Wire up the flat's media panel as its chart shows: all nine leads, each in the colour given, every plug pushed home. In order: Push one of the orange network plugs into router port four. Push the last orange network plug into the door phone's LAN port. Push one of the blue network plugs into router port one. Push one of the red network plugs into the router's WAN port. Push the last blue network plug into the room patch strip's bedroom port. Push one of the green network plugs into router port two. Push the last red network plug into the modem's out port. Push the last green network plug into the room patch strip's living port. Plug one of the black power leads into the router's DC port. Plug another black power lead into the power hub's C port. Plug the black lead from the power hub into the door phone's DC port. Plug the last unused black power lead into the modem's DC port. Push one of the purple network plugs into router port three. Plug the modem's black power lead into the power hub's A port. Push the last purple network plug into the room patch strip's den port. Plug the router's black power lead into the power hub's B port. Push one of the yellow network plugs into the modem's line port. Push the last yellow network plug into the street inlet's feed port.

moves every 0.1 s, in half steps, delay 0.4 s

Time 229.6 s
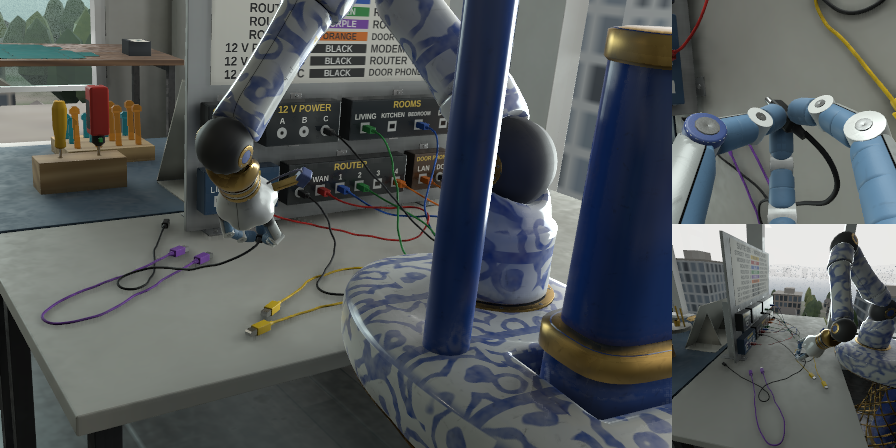C519 R480602536514571569486571431006t500493645i511505646m488505646e515496523

hold
hold
hold
R501498503i484496492
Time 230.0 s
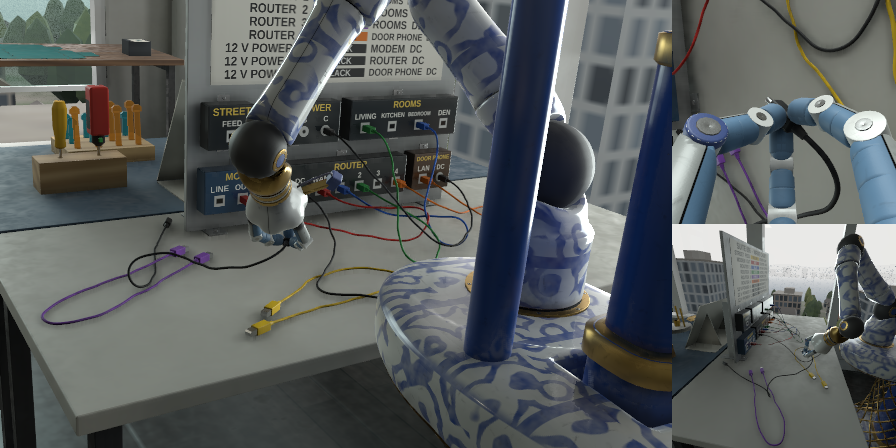C519 R489602534514571569486571431006t500493645i511505646m488505646e524496521

R508496521500496500500t500506497i477493486m525494485
R516492543502490501500t500510494i473490482m529491481
R525486568504482499500i473490481m529491480
R529484587506476500500
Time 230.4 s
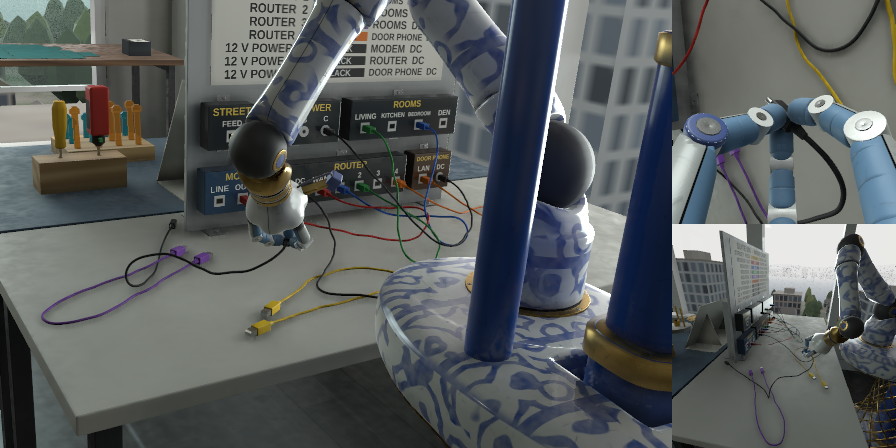C519 R489602534514571569486571431006t500493645i511505646m488505646e524496521

R529484595508470502500t500508496i473490481m528492481
R526488598508466502500i474491482
R515494601510464501500t500507496
R502500601510462503500e552502533
